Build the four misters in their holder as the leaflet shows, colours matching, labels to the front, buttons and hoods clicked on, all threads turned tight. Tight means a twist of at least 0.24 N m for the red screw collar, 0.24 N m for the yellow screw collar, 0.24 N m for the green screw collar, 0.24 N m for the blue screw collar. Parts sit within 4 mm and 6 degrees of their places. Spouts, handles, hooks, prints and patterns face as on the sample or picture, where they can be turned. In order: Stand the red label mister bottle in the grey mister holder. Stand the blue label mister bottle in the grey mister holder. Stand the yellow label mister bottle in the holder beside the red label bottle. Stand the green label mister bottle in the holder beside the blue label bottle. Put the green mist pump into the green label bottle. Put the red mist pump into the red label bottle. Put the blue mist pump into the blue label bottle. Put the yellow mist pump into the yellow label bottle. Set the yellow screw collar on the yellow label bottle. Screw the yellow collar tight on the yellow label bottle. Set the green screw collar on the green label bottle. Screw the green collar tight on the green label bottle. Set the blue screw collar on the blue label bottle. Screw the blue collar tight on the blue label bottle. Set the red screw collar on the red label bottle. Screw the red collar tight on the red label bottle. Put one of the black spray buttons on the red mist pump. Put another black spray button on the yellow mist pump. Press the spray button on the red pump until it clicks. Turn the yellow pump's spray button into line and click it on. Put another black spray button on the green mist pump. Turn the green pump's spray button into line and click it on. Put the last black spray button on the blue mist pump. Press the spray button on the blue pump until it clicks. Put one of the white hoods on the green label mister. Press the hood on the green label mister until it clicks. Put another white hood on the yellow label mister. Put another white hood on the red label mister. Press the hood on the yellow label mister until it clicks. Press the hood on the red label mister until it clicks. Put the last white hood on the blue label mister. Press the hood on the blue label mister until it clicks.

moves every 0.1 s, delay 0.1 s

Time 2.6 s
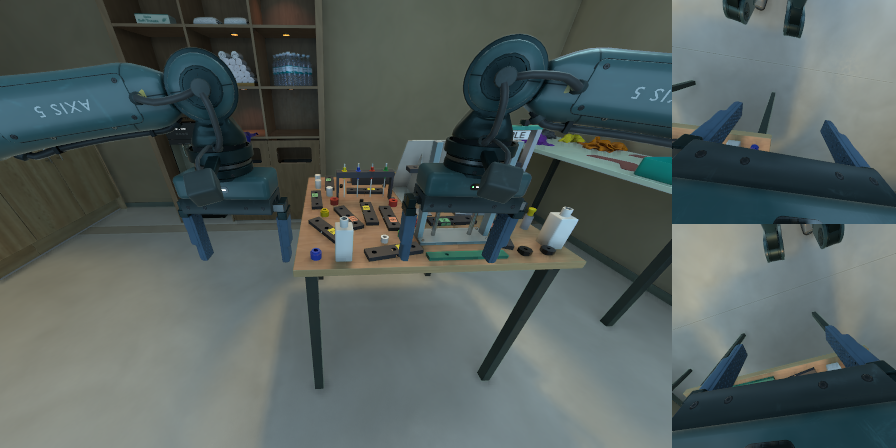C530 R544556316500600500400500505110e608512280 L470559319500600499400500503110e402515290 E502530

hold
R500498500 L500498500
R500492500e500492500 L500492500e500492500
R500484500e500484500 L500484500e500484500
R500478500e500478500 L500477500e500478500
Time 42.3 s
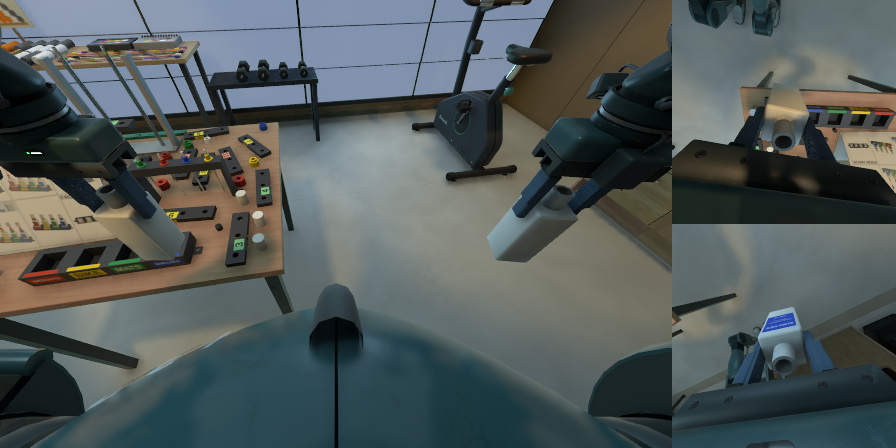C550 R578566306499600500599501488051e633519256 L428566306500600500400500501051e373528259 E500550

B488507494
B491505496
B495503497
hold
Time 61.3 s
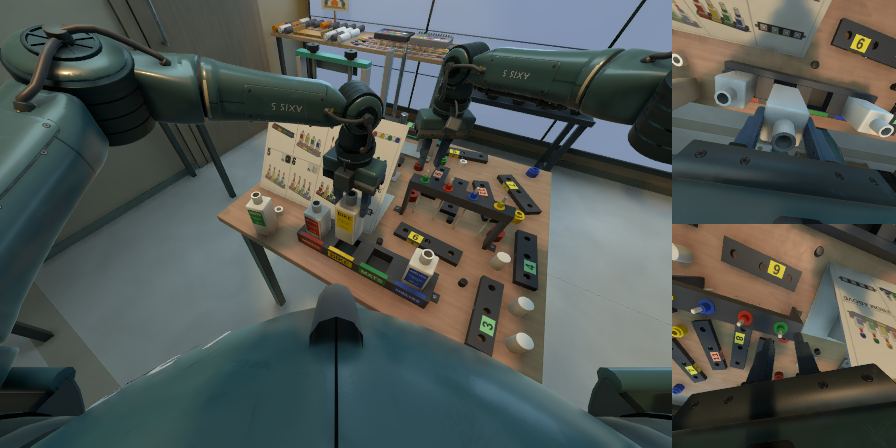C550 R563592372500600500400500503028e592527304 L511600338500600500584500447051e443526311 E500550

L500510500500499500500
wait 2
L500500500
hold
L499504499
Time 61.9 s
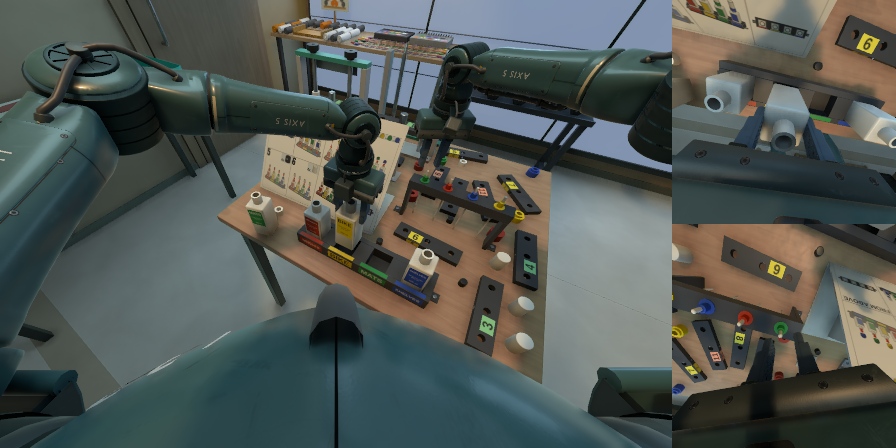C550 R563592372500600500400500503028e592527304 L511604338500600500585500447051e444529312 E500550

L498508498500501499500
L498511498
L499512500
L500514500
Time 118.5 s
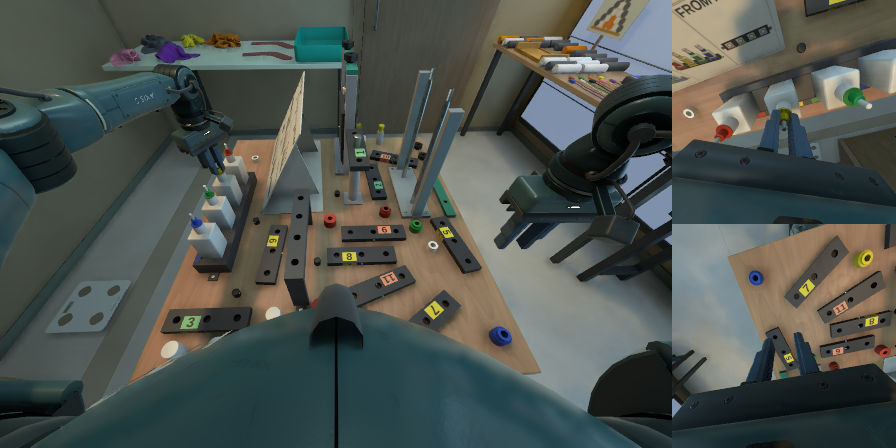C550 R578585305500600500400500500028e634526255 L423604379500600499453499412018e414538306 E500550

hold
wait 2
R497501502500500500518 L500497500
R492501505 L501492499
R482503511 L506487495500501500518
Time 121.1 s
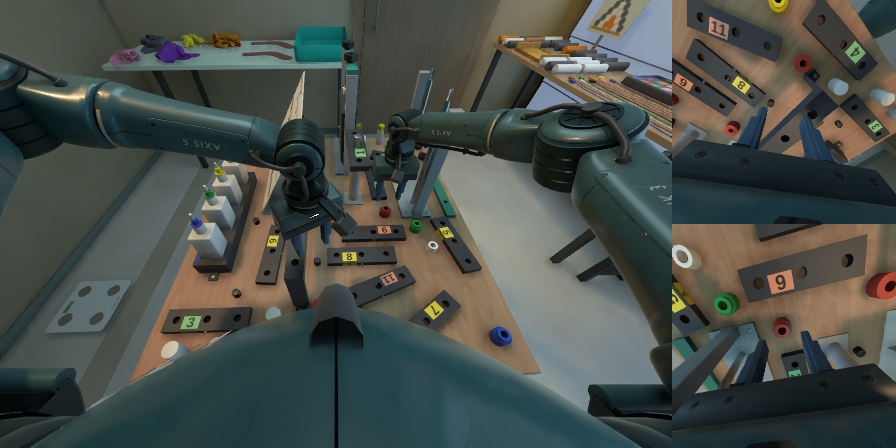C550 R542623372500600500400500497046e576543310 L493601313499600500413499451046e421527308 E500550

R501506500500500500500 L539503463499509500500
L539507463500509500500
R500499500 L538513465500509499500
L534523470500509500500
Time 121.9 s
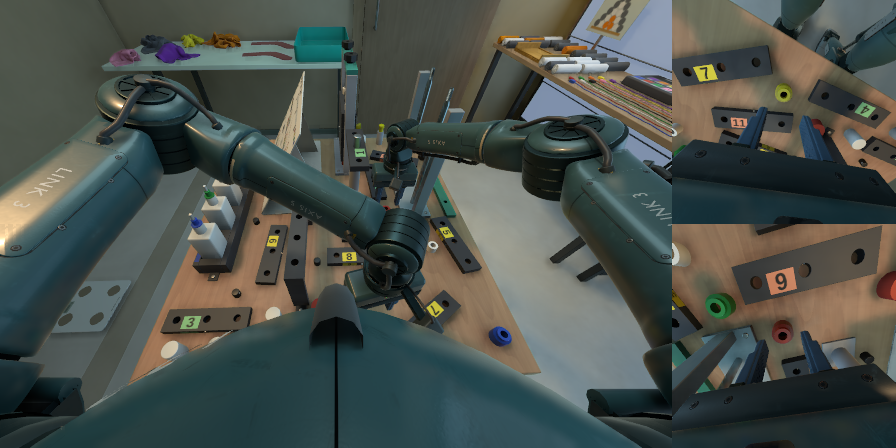C550 R543627373500600500400500497046e575545310 L521616287499600500403499475046e455537312 E500550

L500525500500502500500
L500514500
hold
L500501500
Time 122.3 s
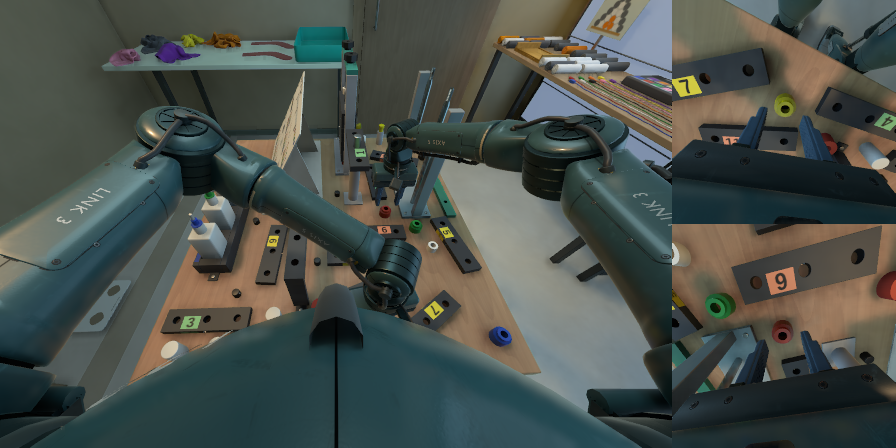C550 R543627373500600500400500497046e575545310 L522627287499600500402499478046e457544312 E500550

hold
hold
R501506501500499500500
R502513502
R502521501
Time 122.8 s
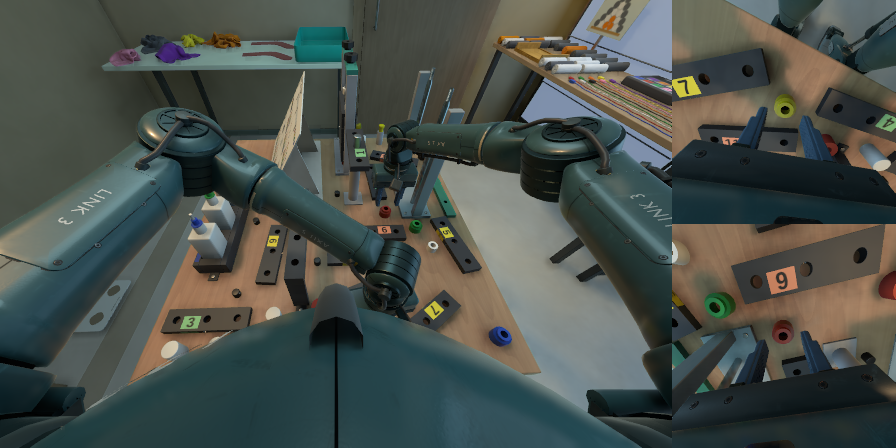C550 R543629373500600500400500496046e575546311 L522628287499600500402499478046e457544312 E500550

R501525501
R500522500
R500516500
R501508500
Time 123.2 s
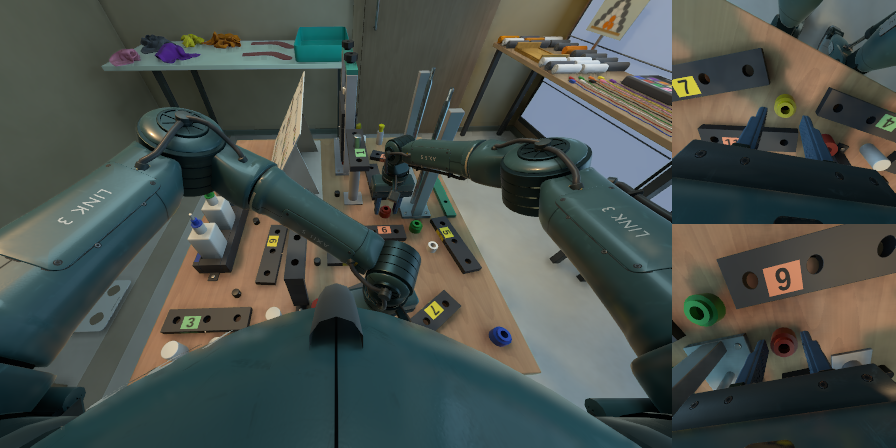C550 R543638373500600500400500496046e572552310 L522628287499600500402499478046e457544312 E500550

R500503500
hold
R500500500500500500460
R500500500500500500460
R500500500500500500460
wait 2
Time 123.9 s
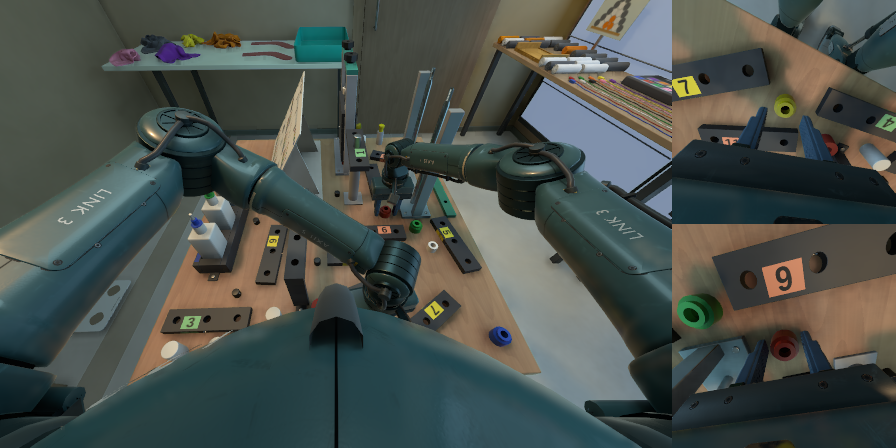C550 R544639373500600500400500496046e571554310 L522628287499600500402499478046e457544312 E500550

R500500500500500500460
R500500500500500500464
hold
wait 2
R500494500 L499506499500501499500
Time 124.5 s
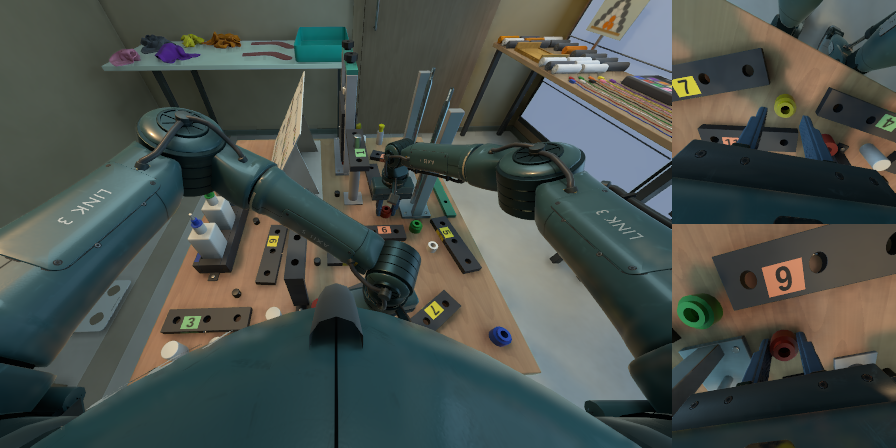C550 R544639373500600500400500496035e571554310 L522628287499600500402499478046e457544312 E500550

R500485500 L499512499e500503500
R500471501 L499520499
R500460500 L500524500
R500452500 L500522500
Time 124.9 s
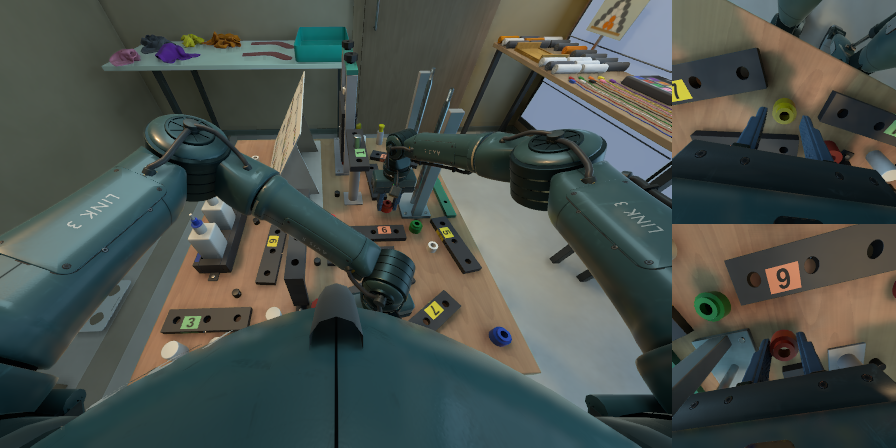C550 R543631373500600501400500496035e574549310 L521634286500600500402500479046e458546311 E500550

R500449500 L500515500
R500446500e509467497 L500508500
R501445499e507467497
R501445500e504469496
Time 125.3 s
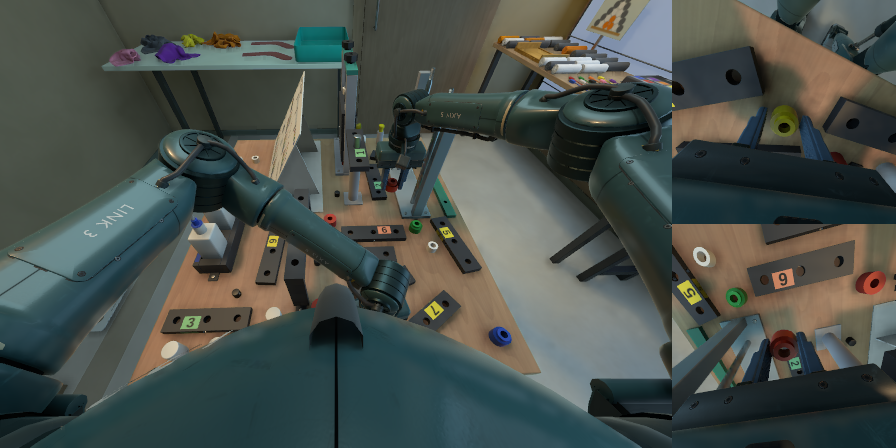C550 R543609373500600501400500496035e579537310 L521640286500600500402500479046e459550311 E500550

R500447500
R499446500
R500446498
R504447493
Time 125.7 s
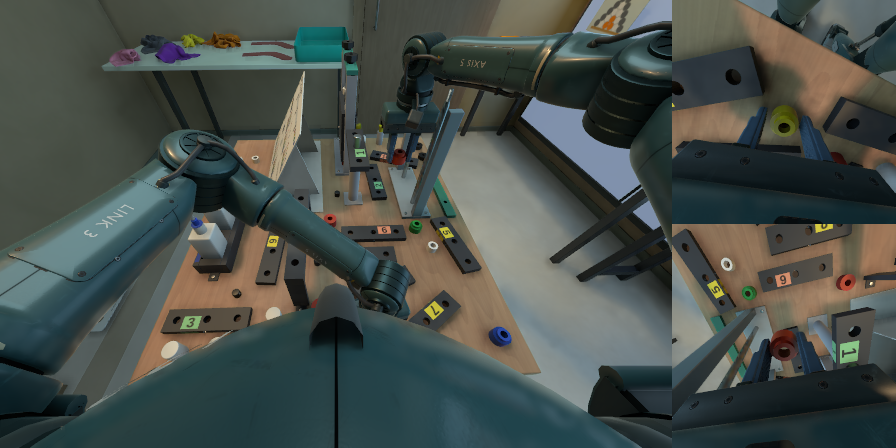C550 R543586373500600500400500496035e580525308 L521639286500600500402500479046e459550311 E500550

R508452486
R515464473
R520478461
R524494455500501500500e546486472
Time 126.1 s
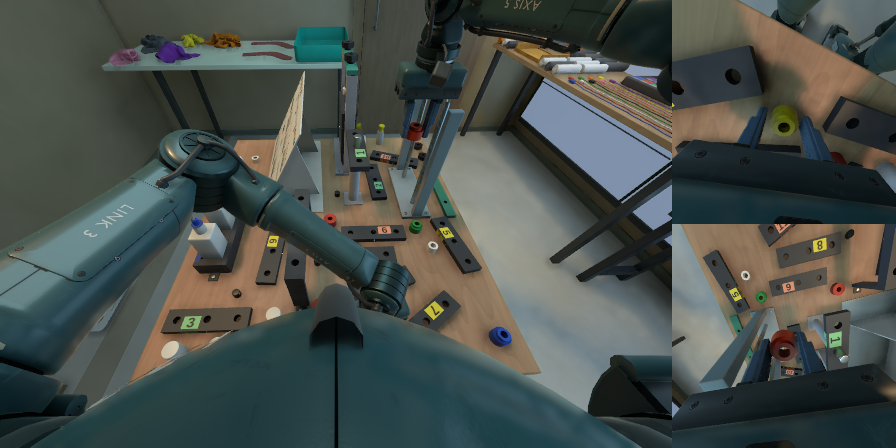C550 R548568365500600501400500496035e587514303 L521639286500600500402500479046e459550311 E500550

R526504453e545492470
R526510452499501500500e543499469
R526511452e541504468
R526511453e538506467
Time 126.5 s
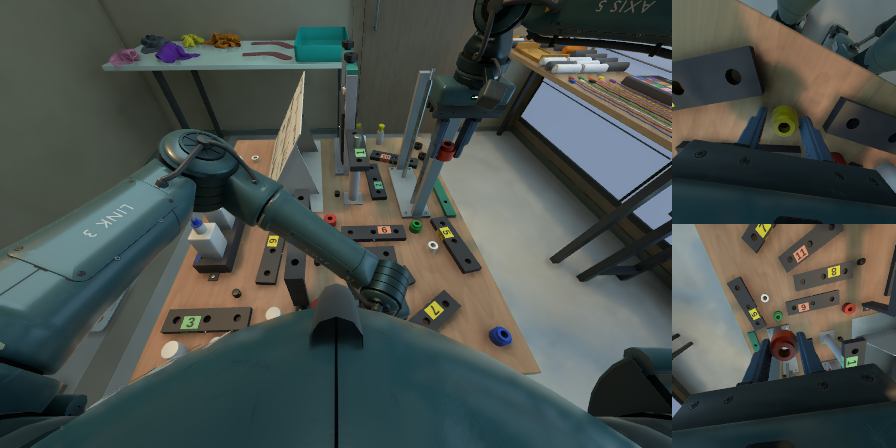C550 R558569345500600501400500498035e606511290 L521639286500600500402500479046e459550311 E500550

R526511452499501500500
R526511452
R526511453499502500500
R526511453
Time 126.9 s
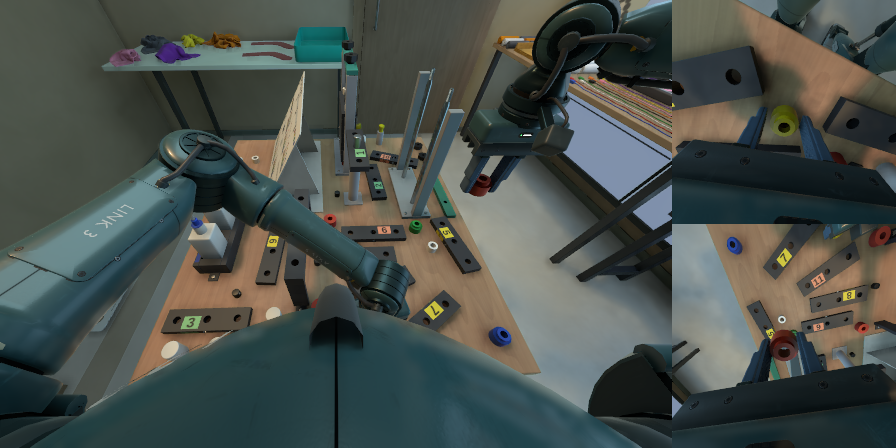C550 R569574325500600501400500499035e622515275 L521639286500600500402500479046e459550311 E500550

R525512454
R520517463
R514522474
R507521487
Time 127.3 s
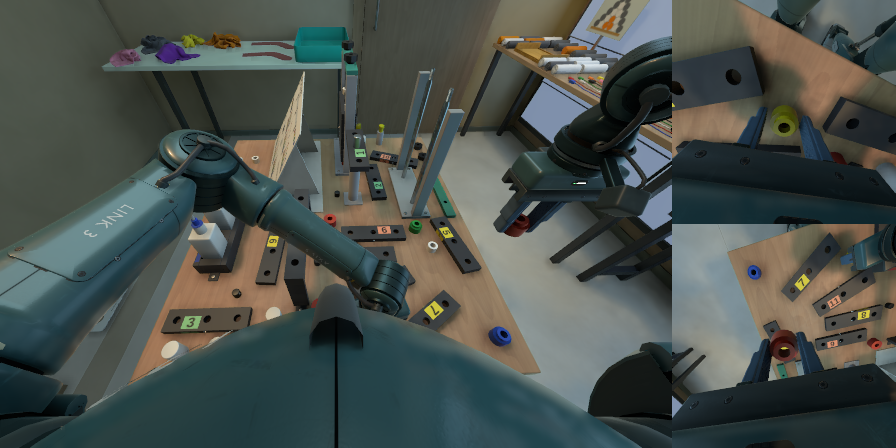C550 R578580308499600501400499500035e633525258 L521639286500600500402500479046e459550311 E500550

R502516495500501499500e502504496
R500509499e500500500
R500503500500500500500e500497499
Re500498499
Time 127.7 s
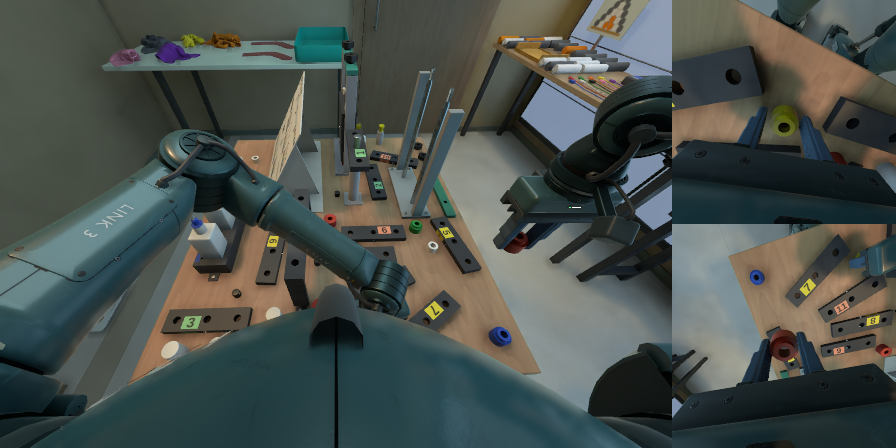C550 R579585305500600500400500501035e634528255 L521639286500600500402500479046e459550311 E500550

L500500500500501500460
L500500500500501500460
L500500500500500500460
hold
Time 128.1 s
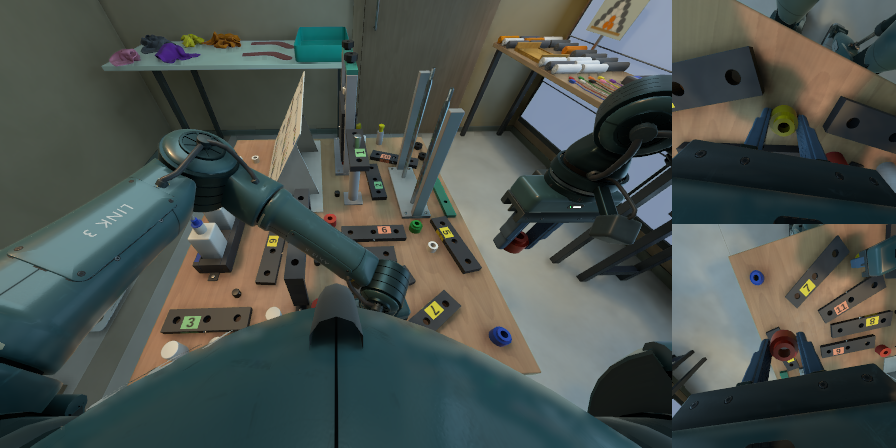C550 R579585306500600500400500500035e634527255 L521639286500600500402500480036e459550311 E500550

hold
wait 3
L500493500
L500484500
L500470500
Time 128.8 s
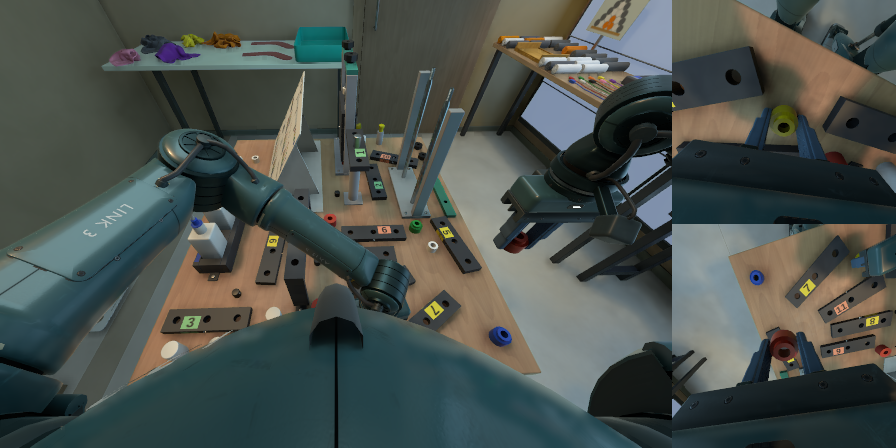C550 R579585306500600500400500500035e634527255 L521638286500600500402500480035e459549311 E500550

L500458500
L499450500
L498446500
L494446505500498500500
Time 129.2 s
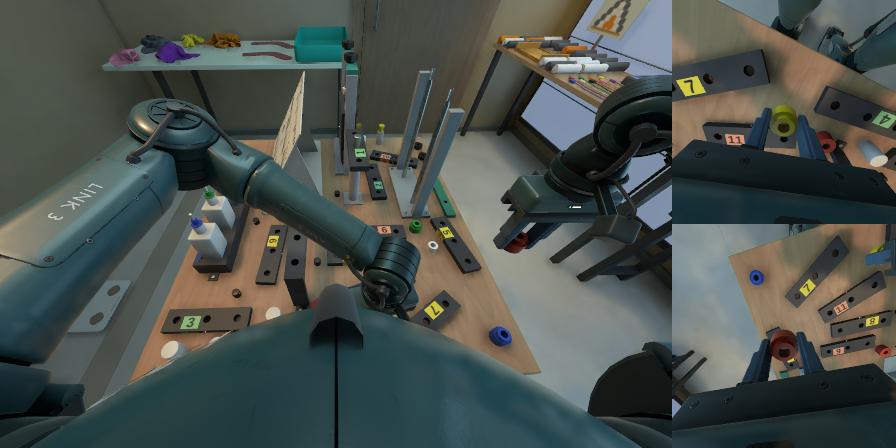C550 R579585306500600500400500500035e634527255 L521622286500600500402500479035e456540312 E500550

L487449511499495500500
L477459521499491500500
L469470530500487500500
L463481537500484501500
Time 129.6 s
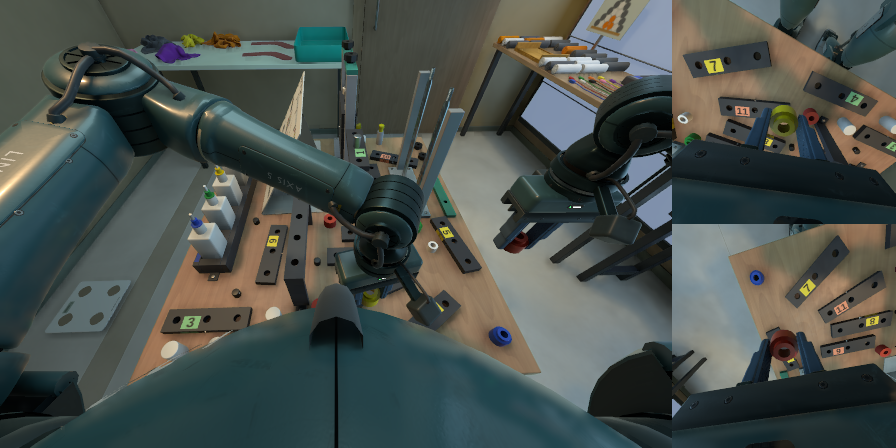C550 R579585306500600500400500500035e634527255 L516601291501600500404501473035e446528312 E500550

L460490539500484501500
L458495539500484500500e455495489
L458497539500483500500
L459496539500483500500
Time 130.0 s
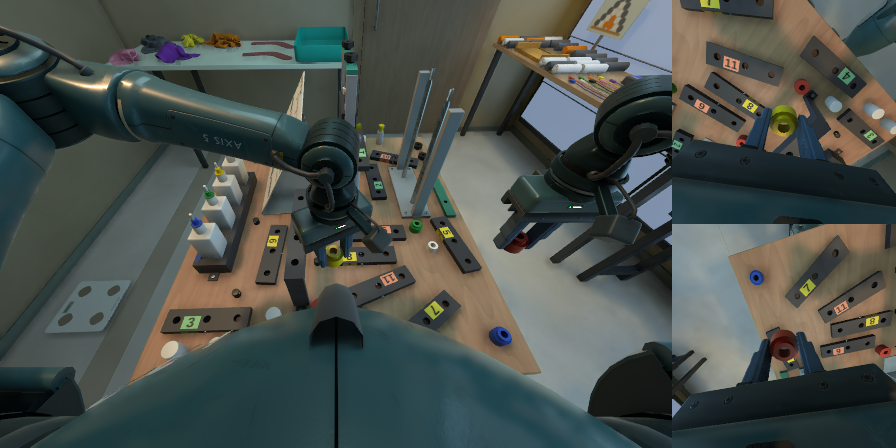C550 R579585305500600500400500500035e634527255 L500596307501600500413500451035e426525309 E500550

L459496539500483501500
L459496539500484500500
L458495539500484500500
L458496538500483500500
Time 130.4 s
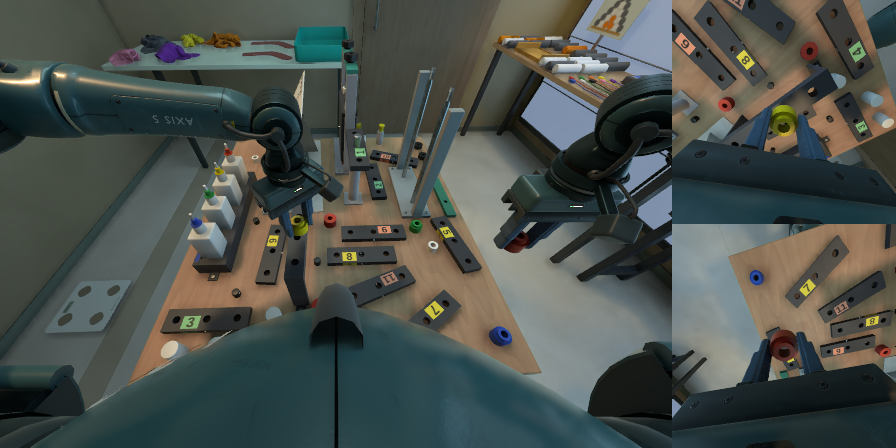C550 R579585306500600500400500500035e634527255 L482594323501600499427500431035e411525303 E500550

L458496539501483501500
L459496538500484501500e486499491
L459495538500484500500e490498493
L459496539500483500500
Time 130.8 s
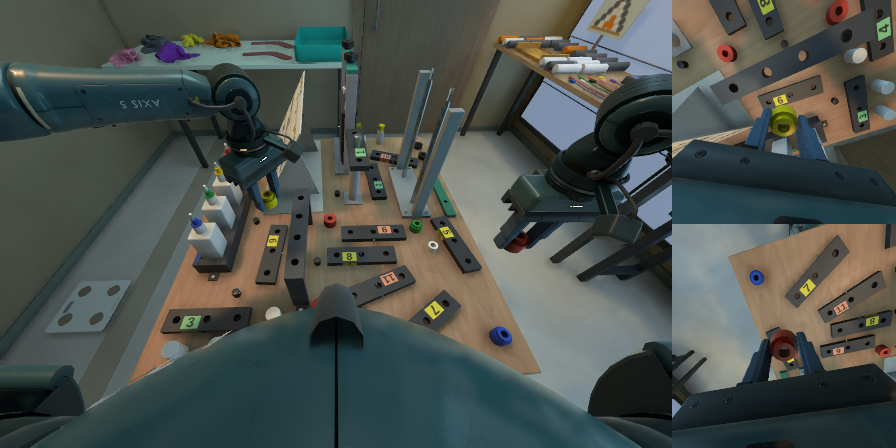C550 R579585306500600500400500500035e634527255 L465592340500600499446500416035e403526298 E500550

L459496539501483500500
L459496539501483500500
L459496539500484500500
L460496538500483500500
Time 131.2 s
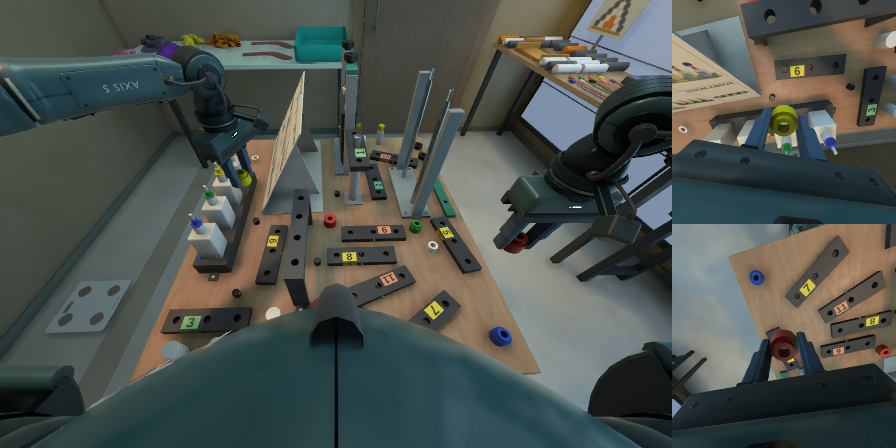C550 R579585306500600500400500500035e634527255 L448591356501600500468500405035e401527297 E500550

L461496538500483501500
L462496536500484501500
L467497533501486500500
L476498525501490500500
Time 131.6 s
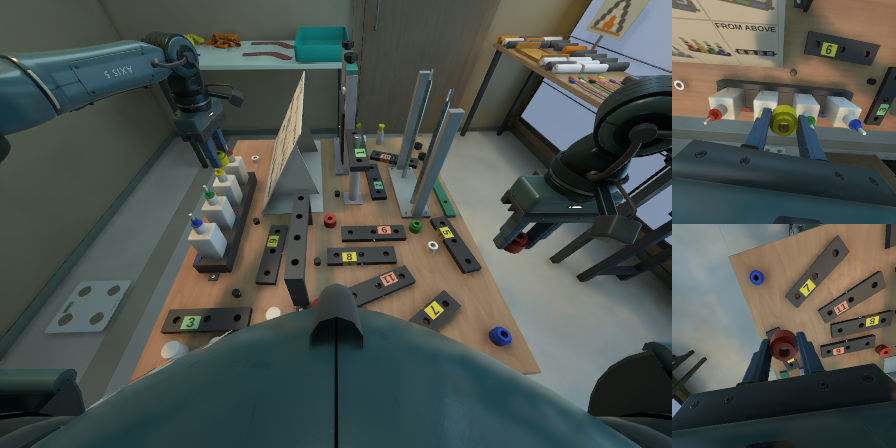C550 R579585306500600500400500500035e634527255 L431589372501600499492499400035e407530301 E500550

L485499516501493501500
L494499507
hold
L500500500500500500500
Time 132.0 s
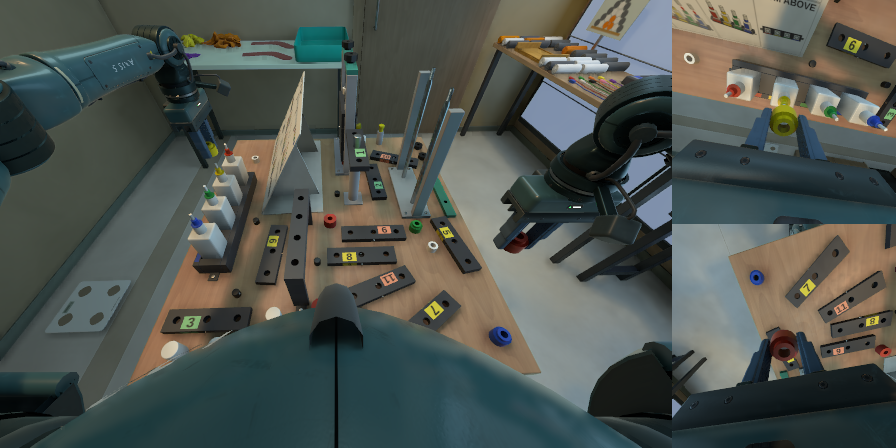C550 R579585306500600500400500500035e634527255 L423589379500600500503500400035e413531305 E500550

hold
hold
L501506500500500501500
L500513499500500503500
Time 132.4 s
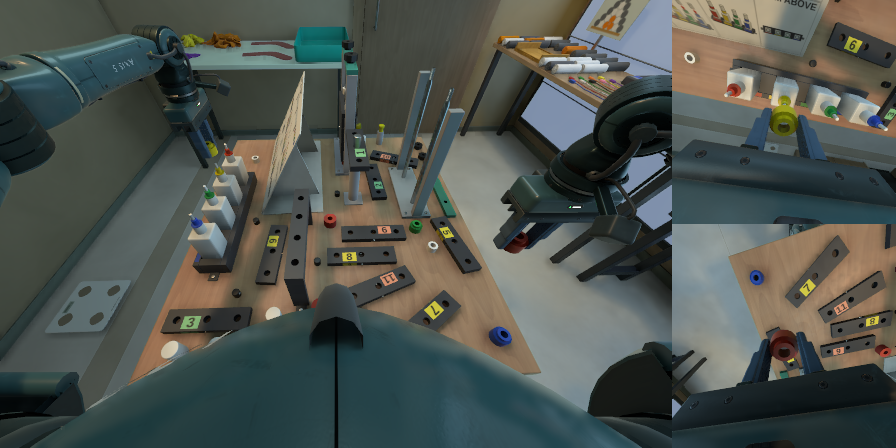C550 R579585306500600500400500500035e634527255 L423589379500600500503500400035e413531305 E500550

L500521500500500504500
L500525500500500503500
L501523500500500502500
L500518500500500502500
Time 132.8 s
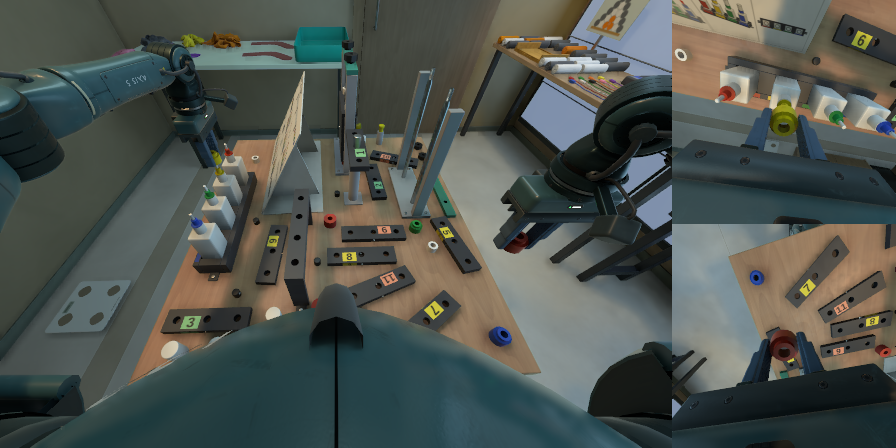C550 R579585306500600500400500500035e634527255 L423596379496600500503500400035e414534305 E500550

L501512500500500504500
L502509500500497505500
L502507500501481503500
L501505500503463501500
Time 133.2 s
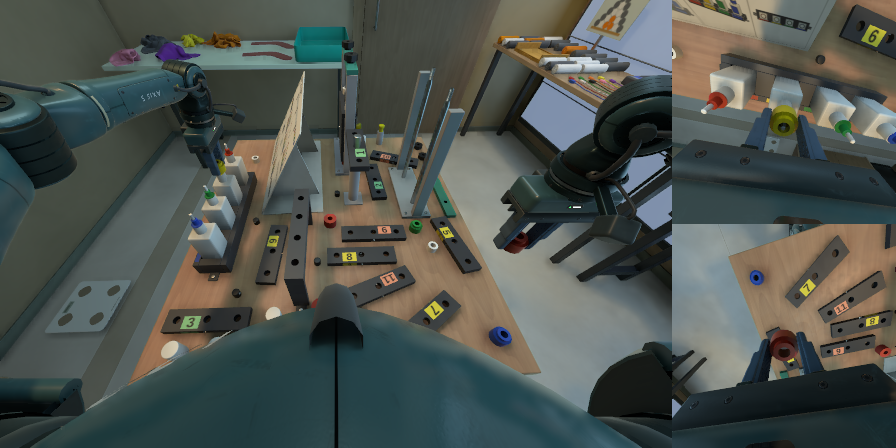C550 R579585306500600500400500500035e634527255 L423602379491600500505500400035e415537306 E500550

L500503500504454500500
L500502500505453500500
L499502500505452500500
L498502500505452500500e500496500
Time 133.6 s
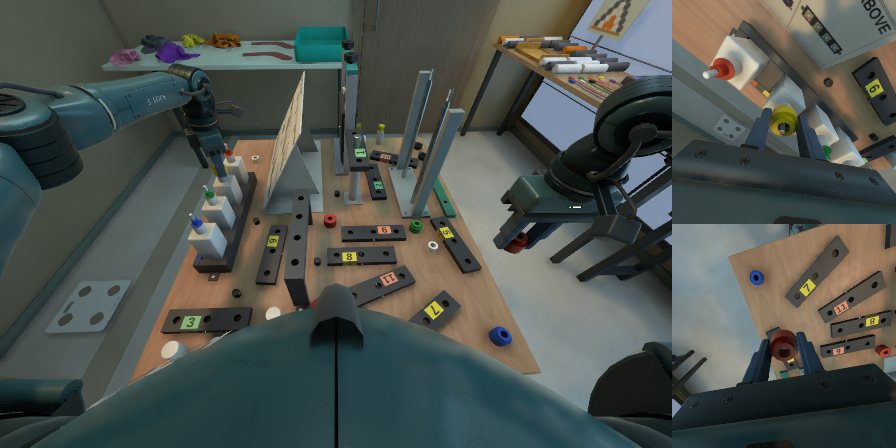C550 R579585306500600500400500500035e634527255 L424604379490599499560506420035e416537307 E500550

L498502500504451500500
L499501500504452500500
L499501500505452500500
L499501500505452500500
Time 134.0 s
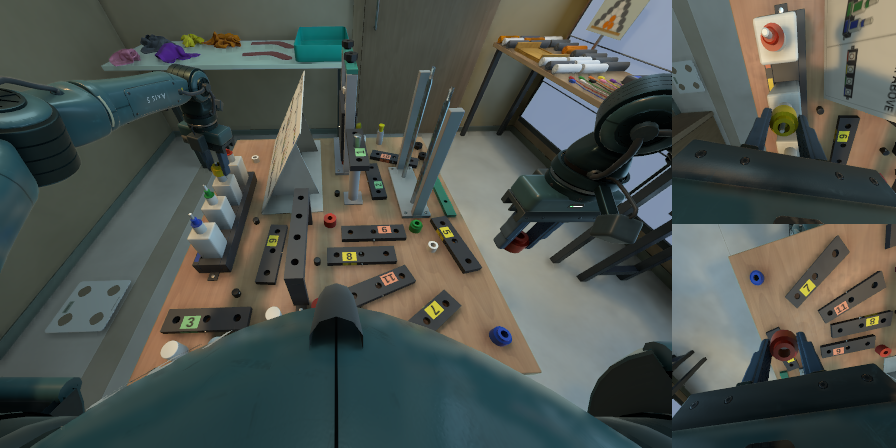C550 R579585306500600500400500500035e634527255 L423604379490599499597510477035e416536307 E500550

L498501500505452500500
L498500500504455499500
L500500500503471497500
L501501500501489494500
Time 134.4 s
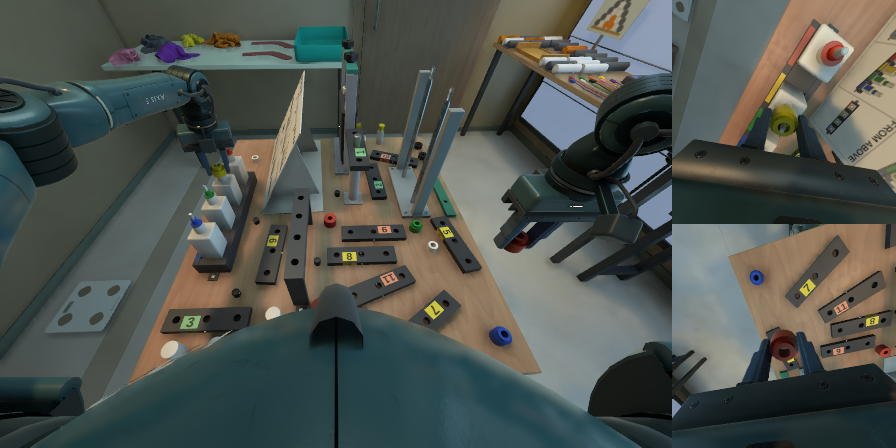C550 R579585306500600500400500500035e634527255 L422604379490600500589509544035e416536306 E500550

L501504500500499493500
L501505500500500494500
L501504500500500496500
hold
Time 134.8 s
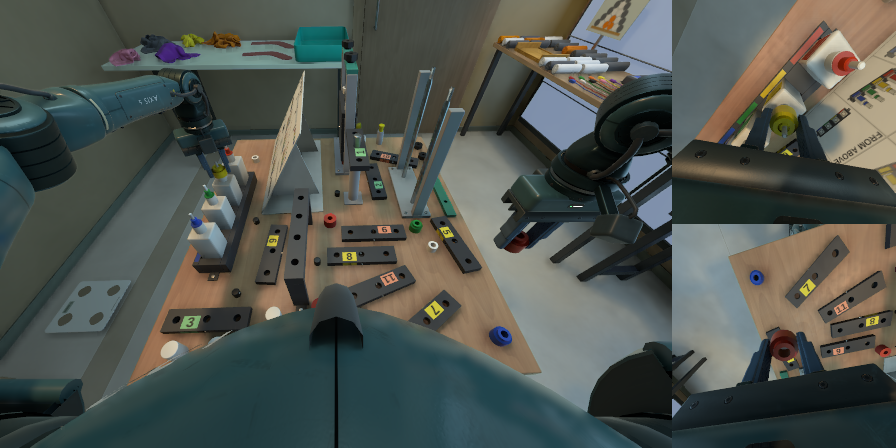C550 R579585306500600500400500500035e634527255 L423605379499600500585501553035e414537306 E500550

hold
hold
hold
L501501500500480500500
